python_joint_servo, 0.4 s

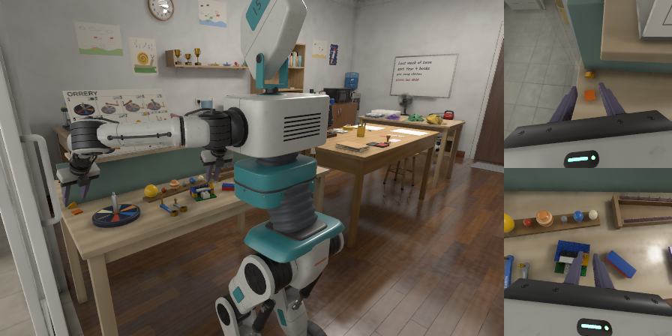R joints 80 6 -96 109 -131 100 113, 436 14 79, 51 -10 -85, -19 -98 0, 24. L joints 90 65 -110 75 -104 39 33, 627 529 66, 57 14 -81, 23 -97 -1, 54. Torso joints 314. Base. Camera -613 667 517, 73 -62 -30, -65 -76 0
right.servo_j([1.391, 0.113, -1.674, 1.903, -2.282, 1.740, 1.970])
right.gripper.move(0.024)
left.servo_j([1.578, 1.141, -1.926, 1.302, -1.822, 0.678, 0.581])
left.gripper.move(0.054)
torso.move(0.314)
base.move(0.000, 0.000, 0.000)

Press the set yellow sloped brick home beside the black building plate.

right.servo_j([1.396, 0.124, -1.671, 1.875, -2.283, 1.717, 1.939])
right.gripper.move(0.000)
